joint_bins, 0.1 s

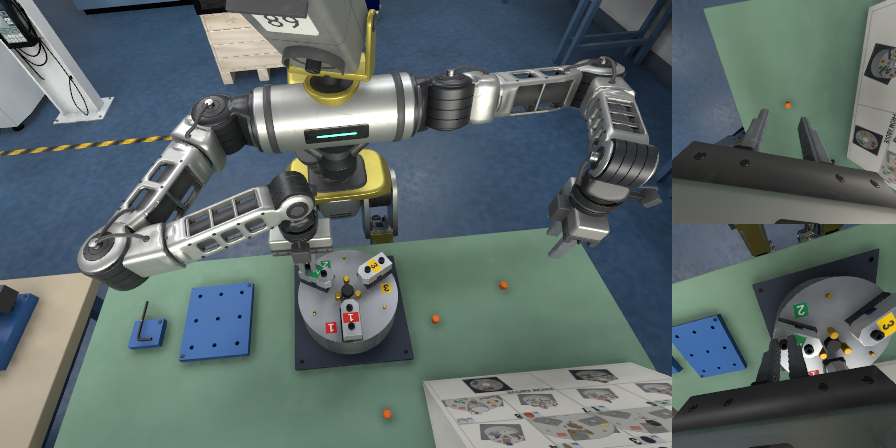R joints 82 32 -80 138 -93 100 -74, 263 -85 148, 3 -1 -100, 3 100 -1, 12. L joints 107 98 -97 126 -86 100 -82, 289 400 181, 0 0 -100, 93 -36 0, 42. Torso joints 394. Base. Camera 610 -21 757, -59 0 -81, 9 99 -6

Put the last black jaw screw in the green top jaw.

127 128 129 128 128 129 171 0 128 128 128 128 128 128 128 97 128 128 128 128
